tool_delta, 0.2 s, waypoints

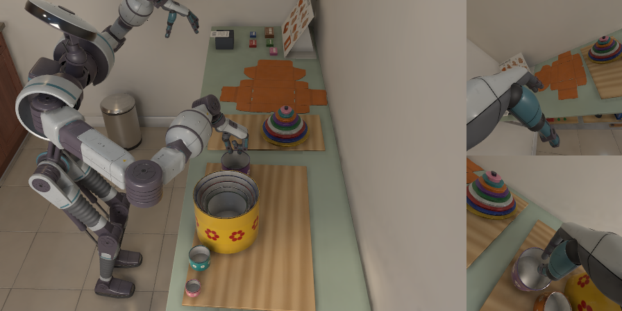R -18 1223 1423, -5 100 1, 100 6 -8, 5, tips 22 40 153, 24 76 155, 8 55 93. L -270 1003 2047, 0 100 0, -95 0 -33, 119, tips 21 14 152, 30 -130 154, 6 -130 154. Base. Camera 1373, -1 66 75, 100 2 0

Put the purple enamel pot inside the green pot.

R500500505500500500501t500498500i500502500m501500500 L500500500
